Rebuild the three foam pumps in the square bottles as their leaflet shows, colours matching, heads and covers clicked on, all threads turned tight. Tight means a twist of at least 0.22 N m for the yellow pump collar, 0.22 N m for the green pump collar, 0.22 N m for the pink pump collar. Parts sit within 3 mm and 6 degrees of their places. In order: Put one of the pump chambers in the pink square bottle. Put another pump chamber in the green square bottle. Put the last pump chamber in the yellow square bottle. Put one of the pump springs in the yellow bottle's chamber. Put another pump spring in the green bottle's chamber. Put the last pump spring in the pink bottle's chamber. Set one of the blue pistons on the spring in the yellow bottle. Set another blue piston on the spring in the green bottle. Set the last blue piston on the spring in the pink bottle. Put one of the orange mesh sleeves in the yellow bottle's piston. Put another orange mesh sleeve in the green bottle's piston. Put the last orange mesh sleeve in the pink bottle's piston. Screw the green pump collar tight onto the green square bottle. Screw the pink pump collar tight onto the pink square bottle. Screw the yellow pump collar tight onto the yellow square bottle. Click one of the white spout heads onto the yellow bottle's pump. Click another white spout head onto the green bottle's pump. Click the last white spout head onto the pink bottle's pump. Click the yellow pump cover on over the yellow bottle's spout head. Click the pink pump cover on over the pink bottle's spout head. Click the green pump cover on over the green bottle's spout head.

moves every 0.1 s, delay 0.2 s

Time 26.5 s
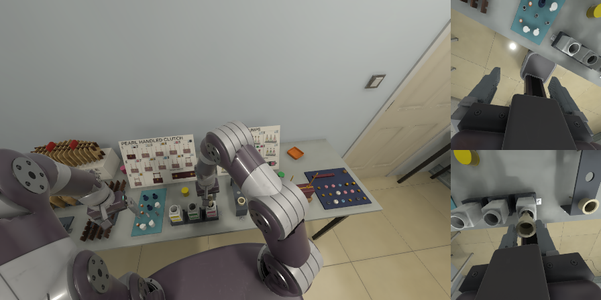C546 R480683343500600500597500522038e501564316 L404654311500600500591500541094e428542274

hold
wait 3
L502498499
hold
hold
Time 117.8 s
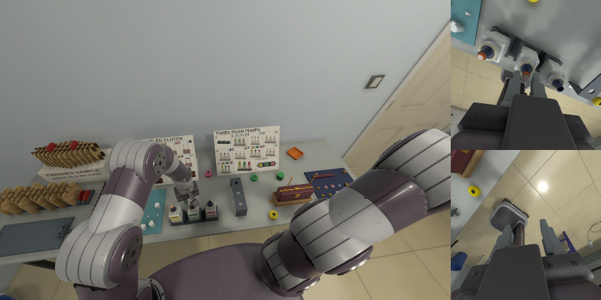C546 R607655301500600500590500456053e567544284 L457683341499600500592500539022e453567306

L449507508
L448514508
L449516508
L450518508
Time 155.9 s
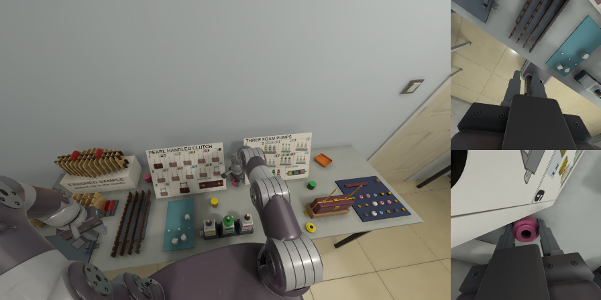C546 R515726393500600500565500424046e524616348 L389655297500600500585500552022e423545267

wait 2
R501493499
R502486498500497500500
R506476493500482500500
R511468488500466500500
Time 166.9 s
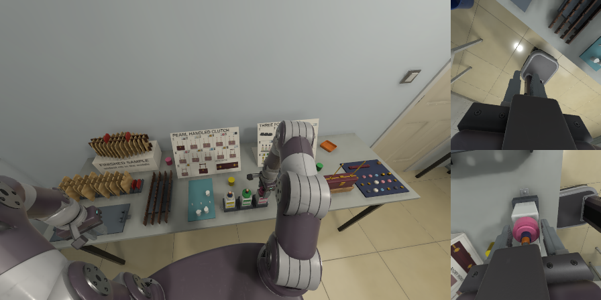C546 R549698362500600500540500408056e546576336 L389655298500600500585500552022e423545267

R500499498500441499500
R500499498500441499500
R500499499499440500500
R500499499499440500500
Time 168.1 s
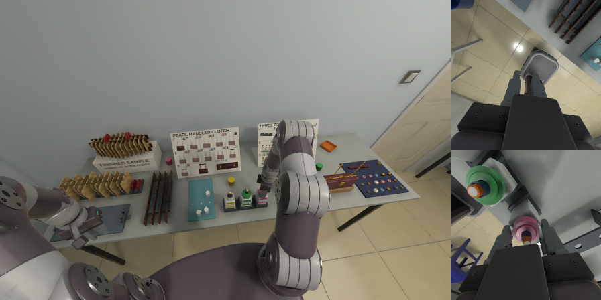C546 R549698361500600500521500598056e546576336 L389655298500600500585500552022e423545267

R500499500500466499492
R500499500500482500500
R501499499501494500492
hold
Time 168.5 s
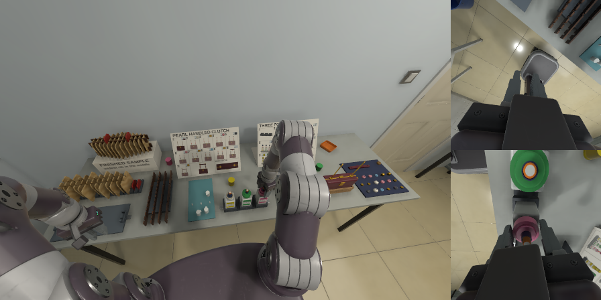C546 R549698361500600500460501592048e546576336 L389655298500600500585500552022e423545267

R501500499500500500492
hold
R500499499500504500500
R500500499500524500500
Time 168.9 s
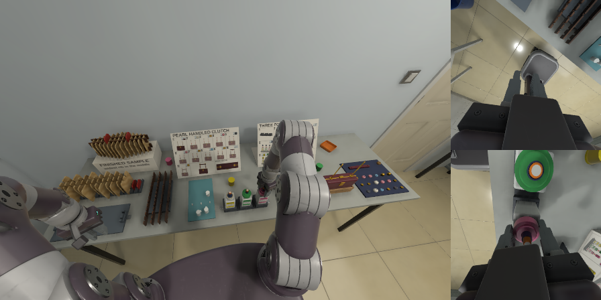C546 R549698361500600500458500591047e546576336 L389655298500600500585500552022e423545267

R500500500500545500500
R500500500500555501500
R501500500500557501500
R501500499501557501500
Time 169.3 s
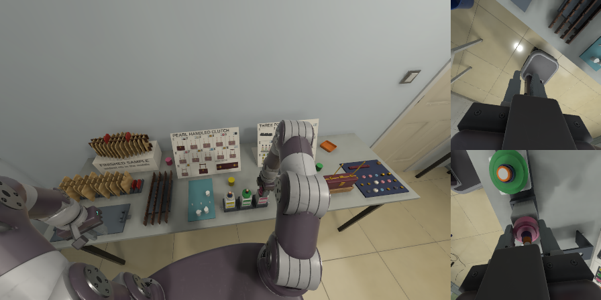C546 R549698361500600500512500599047e546576336 L389655298500600500585500552022e423545267

R500500499501557500500
R500500500500558500500
R500500500500557501500
R501499500501557501500
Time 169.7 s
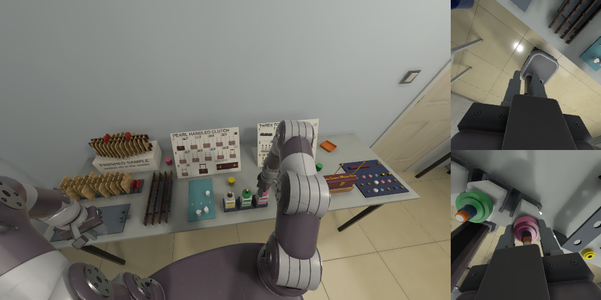C546 R549698361500600500576500565047e546576336 L389655298500600500585500552022e423545267

R500499499501558500500
R500499499501557500500
R500500499501557500500
R500500500501557501500
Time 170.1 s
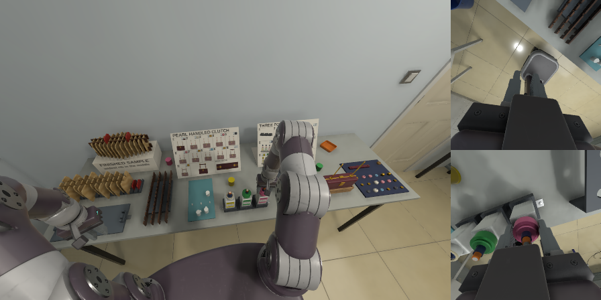C546 R549698361500600500597500476047e546576336 L389655298500600500585500552022e423545267

R500499500500557501500
R500499500501558501500
R500499500501558501500
R500499500501557501500
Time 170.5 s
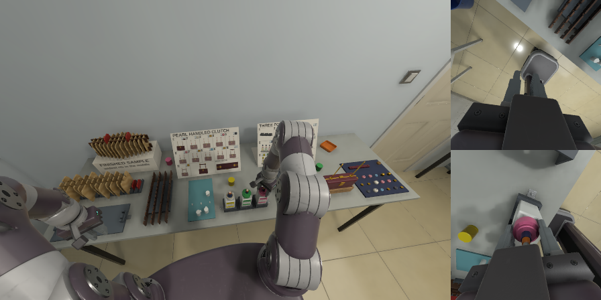C546 R549698361500600499556499417047e546576336 L389655298500600500585500552022e423545267

R500499500501557500500
R499499500501558500500
R499499500502558500500
R500499500502557500500
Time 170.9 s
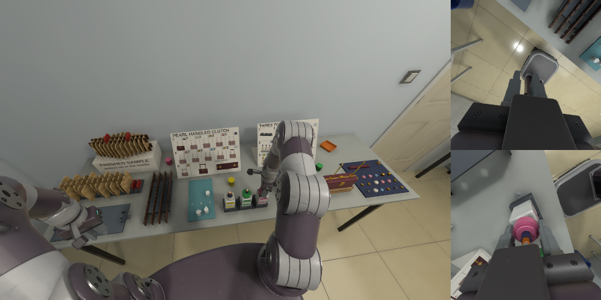C546 R549698361500600498464499407047e546576336 L389655298500600500585500552022e423545267

R501499500501557500500
R501500500501549500500
R501500500501536500500
R501499499501521500500
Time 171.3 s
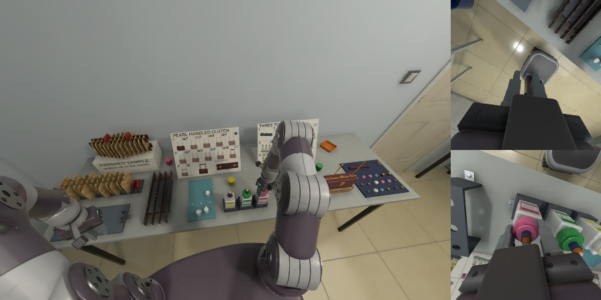C546 R549698361500600500410500456046e546576336 L389655298500600500585500552022e423545267

hold
hold
hold
R501499499500501500513
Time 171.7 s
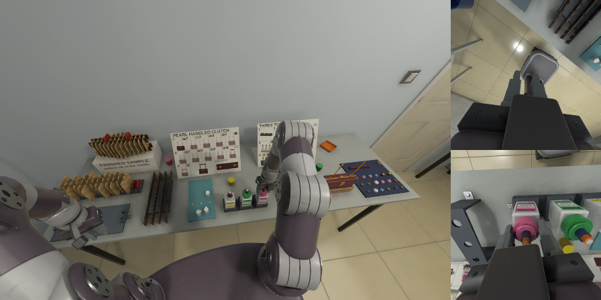C546 R549698361500600500404500472047e546576335 L389655298500600500585500552022e423545267

hold
hold
hold
hold
hold
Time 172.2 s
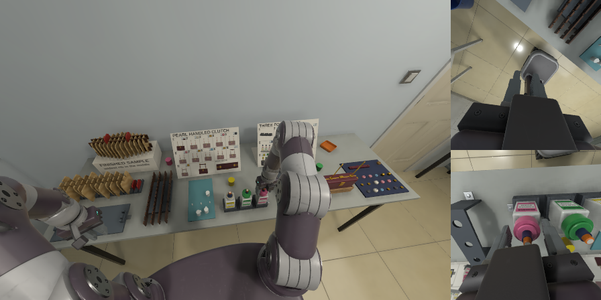C546 R549698361500600500404500473060e546576335 L389655298500600500585500552022e423545267

R500493499
R500485499
R500478499
R502473499500498500500
R515470498499488500500
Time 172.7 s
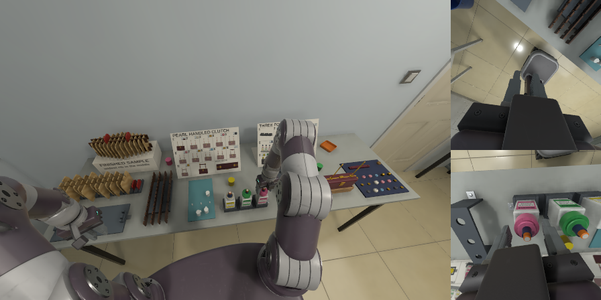C546 R549694361500600500404500473060e546574334 L389655297500600500585500552022e423545267

R530471498499475500500
R544483497500463500500
R551497496500456499500
R554507497500454499500
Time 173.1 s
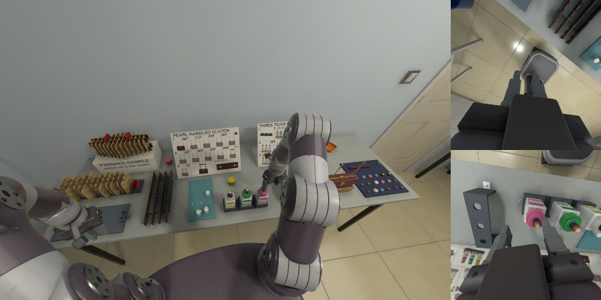C546 R560682361500600501418500443060e552565327 L389655298500600500585500552022e424545267

R554513497499454499500
R554516497500454499500
R552517497500455499500
R551519496500455499500
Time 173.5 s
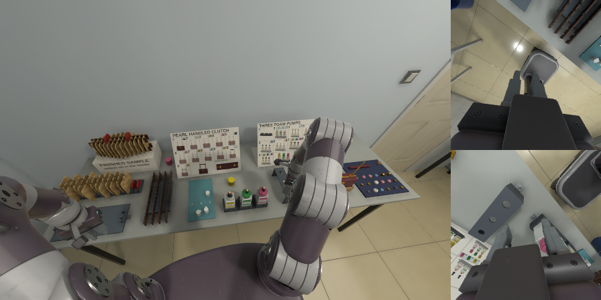C546 R582687360499600500471500404060e566571327 L389655298500600500585500552022e423545267

R551521496500456498500
R551523496500457498500
R551524497500457499500
R549524497501457499500
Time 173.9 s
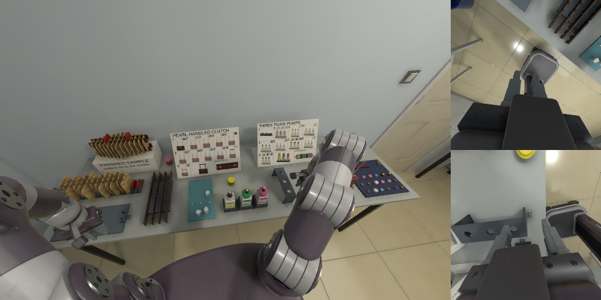C546 R601695359499600500527500404060e576579327 L389655298500600500585500552022e423545267

R548526496501457499500
R547528496500459499500
R544529497500462498500
R533526497501471498500
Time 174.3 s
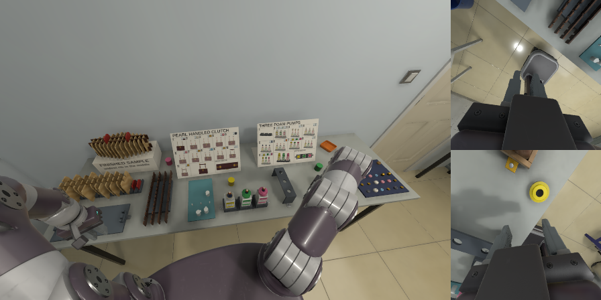C546 R621705359499600500578501437060e588594326 L389655298500600500585500552022e423545267

R521522498501481499500
R510513498501491499500
hold
hold
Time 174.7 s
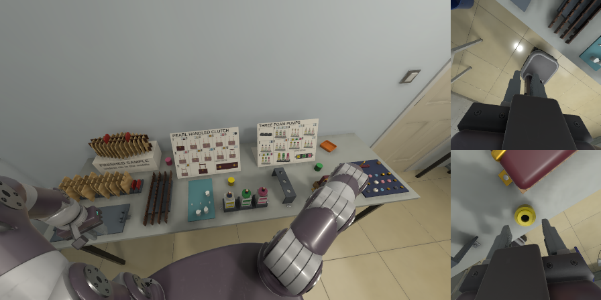C546 R633716358499600500596501471060e595612323 L388655298500600500585500552022e422545267

R500499499500500499500
hold
hold
R498507503
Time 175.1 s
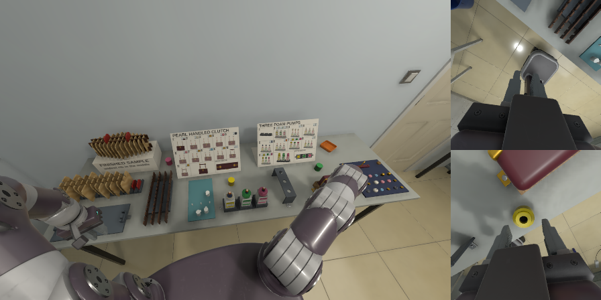C546 R634716358500600500596500471060e596612323 L389655298500600500585500552022e423545267

R497515507
R498523505
R499526502
R499518499
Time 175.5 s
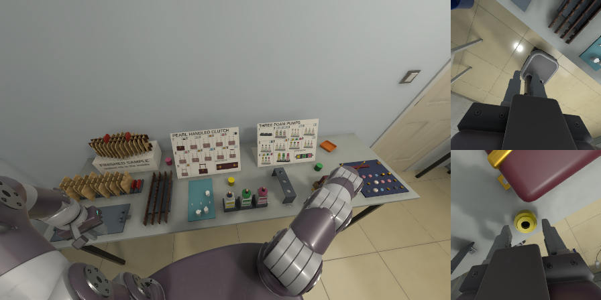C546 R634721360500600500596500471060e595617324 L389655298500600500585500552022e423545267

hold
hold
hold
hold
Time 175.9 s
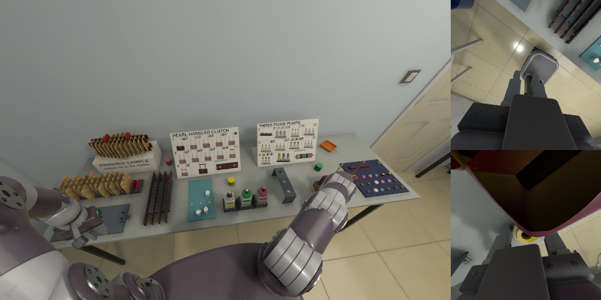C546 R633727360500600500596500471060e594625324 L388655298500600500585500552022e423545267

hold
R500499499500500500460
R500499499500500500460
R499499499500500500460
R499498500500500500490
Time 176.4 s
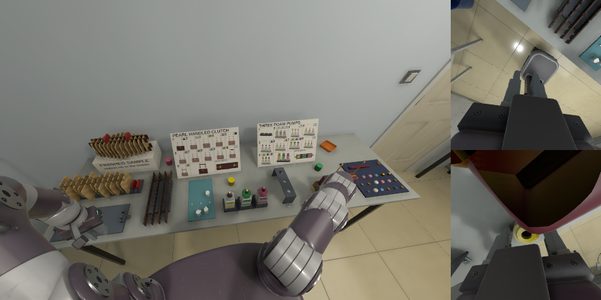C546 R633727360500600500596500471046e594625324 L389655298500600500585500552022e423545267

R499498500500500500490
R500499499500500500490
R500499499
hold
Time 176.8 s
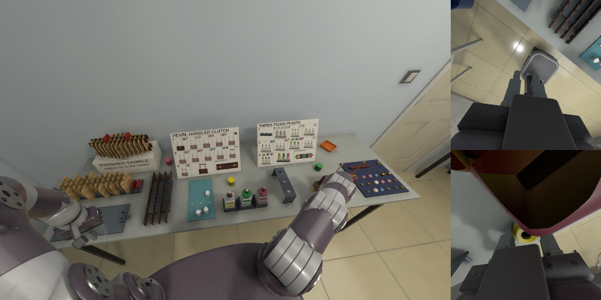C546 R633727360500600500596500471046e594625324 L389655298500600500585500552022e423545267

hold
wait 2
R499490499
R499480499
R499471499
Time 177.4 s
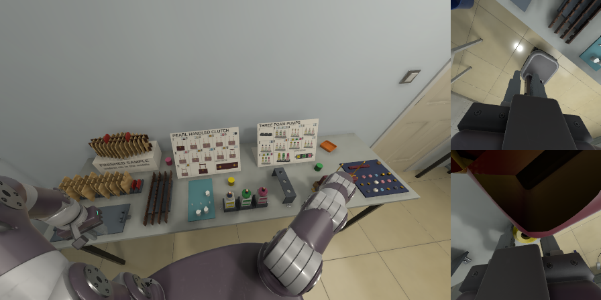C546 R633726360500600500596500471046e594624324 L388655298500600500585500552022e423545267

R497466498500498500500
R486460498500490500500
R473456498499480501500
R461459497499471501500
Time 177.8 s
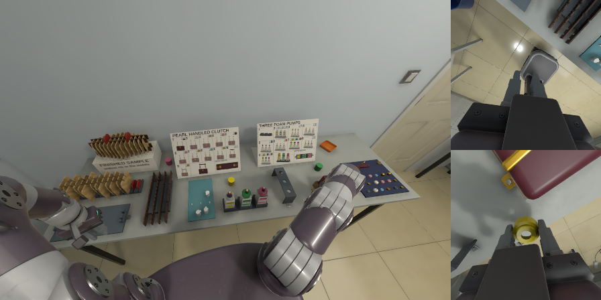C546 R631713360501600501597499477046e594608324 L388655298500600500585500552022e423545267

R452467496499465501500
R447473496499462501500
R446476496499461501500
R445478496499459501500
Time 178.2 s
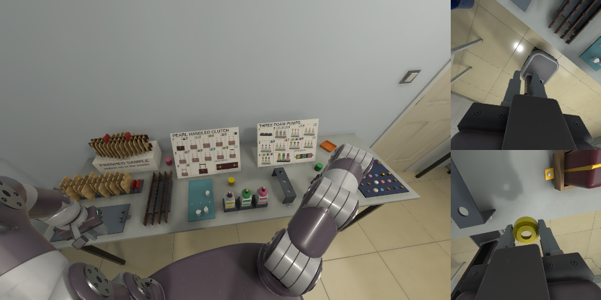C546 R616699359501600500599499517046e587591325 L389655298500600500585500552022e423545267

R443480496499458501500
R443483496499458501500
R443484495500458501500
R442485495500457501500
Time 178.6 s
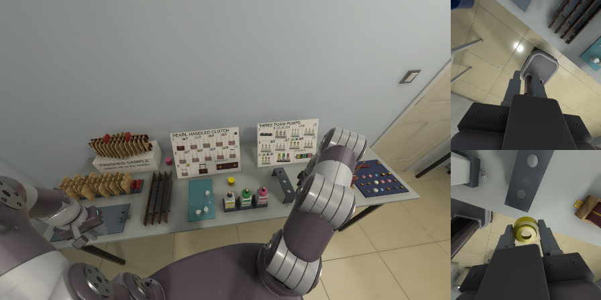C546 R590690358501600500567500575046e571574326 L389655298500600500585500552022e423545267

R442486496500457501500
R442487496499457501500
R442488495499457501500
R442490495500456501500
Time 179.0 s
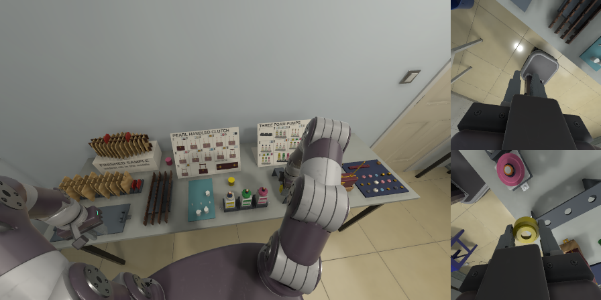C546 R569685357501600500519500598046e560567326 L389655298500600500585500552022e423545267

R442491496500456501500
R441491496500457501500
R441493495499457501500
R442495495499456501500
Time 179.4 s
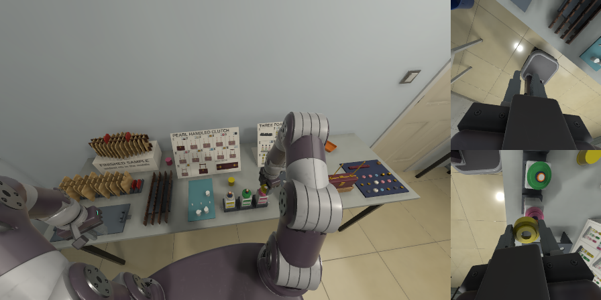C546 R542680355501600500450500587046e540561324 L389655298500600500585500552022e423545267

R442497495500456501500
R441499496500456502500
R444503496500458502500
R456510497500467501500
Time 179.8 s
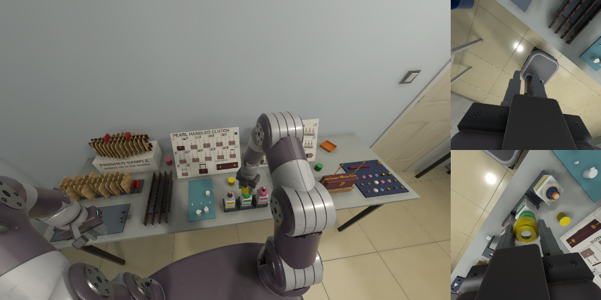C546 R518679354501600500408501540046e525560322 L389655298500600500585500552022e423545267

R471514497500478501500
R485510498500489501500
hold
hold
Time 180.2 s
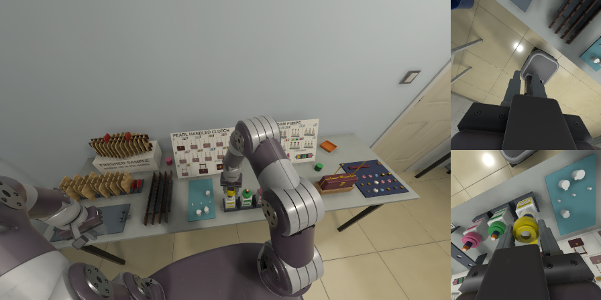C546 R505683353501600500400501507046e518564323 L389655298500600500585500552022e424545267

hold
R501504501
R501509503
R502512504
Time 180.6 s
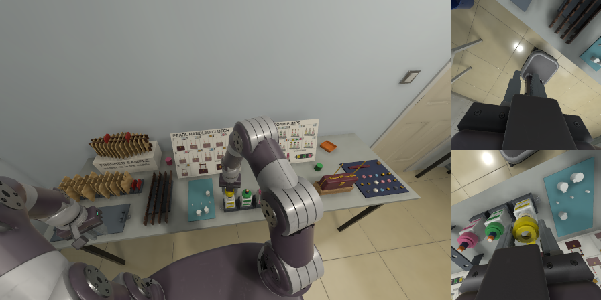C546 R504684353500600500400500506046e516565324 L389655298500600500585500552022e423545267

R502513504
R502513502
R501513499
R501513499
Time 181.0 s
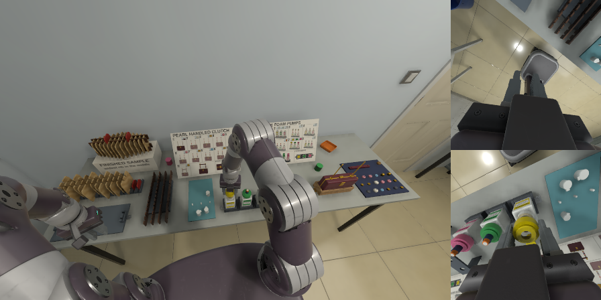C546 R505690355500600500400500506046e516570327 L389655298500600500585500552022e424545267

R501513499
R501512499
R500511500
R500507499
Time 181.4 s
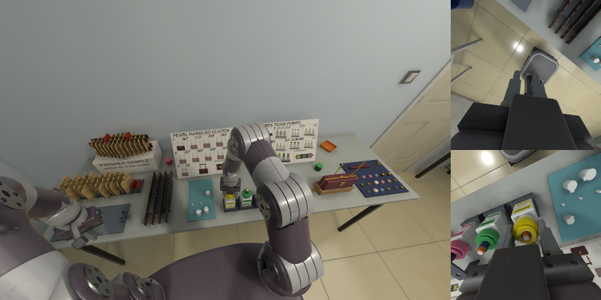C546 R505696355500600500400500506046e515574329 L389655298500600500585500552022e424545267

hold
hold
R501501499500523501500
R501502499500546501500
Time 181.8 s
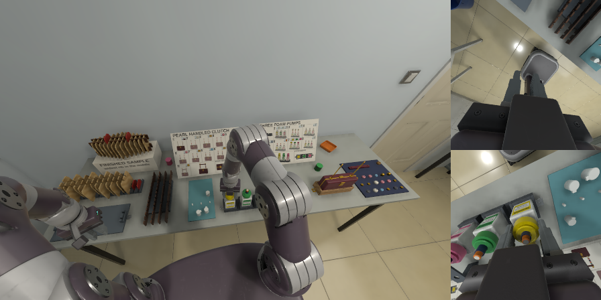C546 R505697355500600500400500506046e514575330 L389655298500600500585500552022e423545267

R501502499500556500500
R501502499500557500500
R501502499500557501500
R501502499500558501500
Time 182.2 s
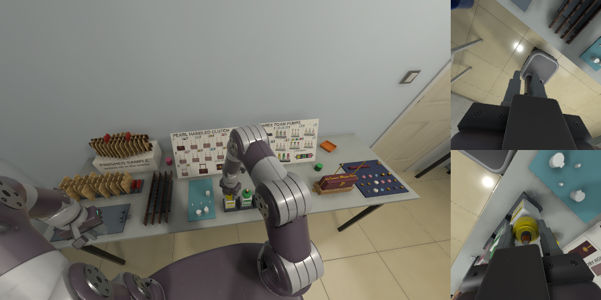C546 R505697355500600500429500571046e515575330 L389655298500600500585500552022e424545267

R501502498500557500500
R501502498500557500500
R501502498500557501500
R501502498500557501500
